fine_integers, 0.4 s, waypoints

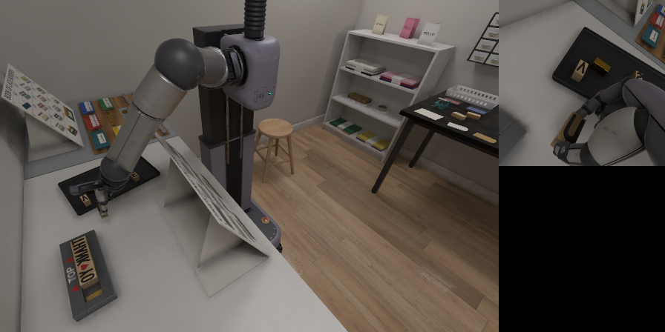R 100 -575 874, 12 -33 -93, -99 -3 -12, 20, tips 13 17 104, 12 60 105, 5 38 53, -8 36 47. Base. Camera 705 -529 1416, -60 49 -63, 61 79 4
10038,-57525,87372,20925,-20762,4917,1953,1278,1705,10418,1231,6045,10507,512,3790,5297,-841,3564,4686,0,0,0

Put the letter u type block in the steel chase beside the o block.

16632,-60839,87349,25053,-16795,5808,427,1380,2978,10140,1394,4829,10254,512,3741,5364,-838,3528,4759,-4,1,1
